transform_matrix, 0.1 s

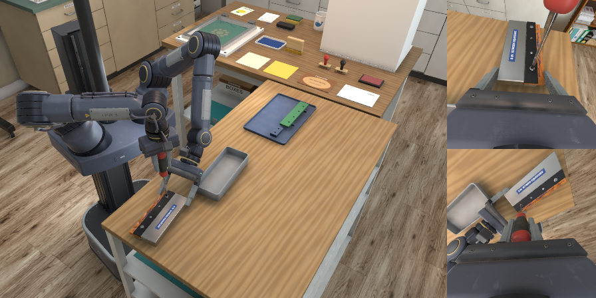R 490 -103 177, 0 0 -100, -24 -97 0, 29. L 504 -81 23, 26 -78 -58, -95 -31 0, 96. Camera 1221 -571 996, -53 53 -66, 71 71 1
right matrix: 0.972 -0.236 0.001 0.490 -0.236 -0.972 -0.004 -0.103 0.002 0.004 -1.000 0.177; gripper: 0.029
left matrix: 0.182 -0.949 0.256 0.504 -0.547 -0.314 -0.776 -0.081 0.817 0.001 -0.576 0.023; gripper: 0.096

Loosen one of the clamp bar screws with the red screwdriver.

right matrix: 0.974 -0.228 0.001 0.490 -0.228 -0.974 -0.003 -0.102 0.001 0.003 -1.000 0.177; gripper: 0.000
left matrix: 0.181 -0.950 0.255 0.504 -0.548 -0.313 -0.776 -0.081 0.817 0.000 -0.577 0.024; gripper: 0.087
